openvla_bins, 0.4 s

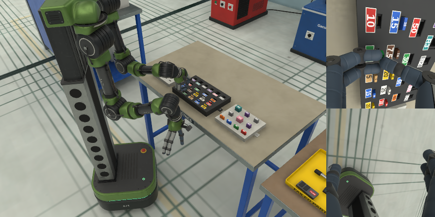R 55 183 1304, -6 96 26, -55 19 -81, 126, tips 0 -75 146, 12 74 147, -12 74 147. L 135 -121 1656, 30 58 76, 74 -64 20, 0, tips 0 7 129, 12 -7 130, -12 -7 130. Base. Camera 1080, -7 -75 -66

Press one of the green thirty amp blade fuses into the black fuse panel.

128 128 128 128 128 128 255 128 128 128 128 128 128 128 128 128 128 128 128 128 128 128 0 128 128 128 128 128 128 128 128 128 128 128 128
